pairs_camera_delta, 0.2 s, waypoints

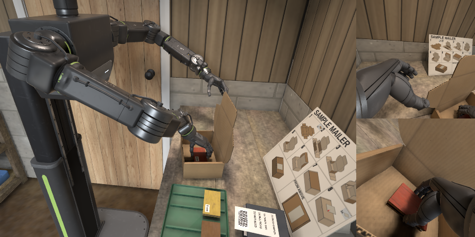R 93 152 952, -2 87 48, 100 0 4, 50, tips 12 8 105, 18 71 105, 3 71 105, -11 71 102, -23 67 92. L 185 -114 1038, -2 94 -33, -100 -2 0, 60, tips 13 -3 105, 17 -75 106, 4 -75 105, -10 -76 102, -23 -77 91. Base. Camera 1440, 2 -88 -48

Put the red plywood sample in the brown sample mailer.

R: position x=+0 y=+7 z=+3 rotation rx=+0.1 ry=+0.1 rz=-0.2 grip=-15 thumb thumb_x=+0 thumb_y=+21 thumb_z=-3 index index_x=+0 index_y=-9 index_z=-1 middle middle_x=+1 middle_y=-7 middle_z=-1 ring ring_x=+0 ring_y=-3 ring_z=+0 | L: position x=+0 y=+0 z=+0 grip=+1 thumb thumb_x=+0 thumb_y=-1 thumb_z=+0 index index_x=+0 index_y=+0 index_z=+0 middle middle_x=+0 middle_y=+0 middle_z=+0 ring ring_x=+0 ring_y=+0 ring_z=+0 little little_x=+0 little_y=+0 little_z=+0 | base forward=+0 left=+0 turn_left=+0.0
